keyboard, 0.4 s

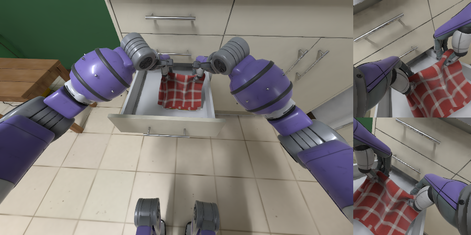R 84 348 429, -17 98 13, -8 -15 99, 0, tips 18 43 122, 21 58 126, 4 57 124, -12 55 120. L -36 348 437, 17 98 10, -18 13 -97, 0, tips 16 -43 122, 23 -58 125, 5 -57 124, -13 -55 120. Base. Head 3 57. Camera 988, 0 84 54, 100 0 0

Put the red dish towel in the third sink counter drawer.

R> d3 f1 w20 L> d3 f1 w19
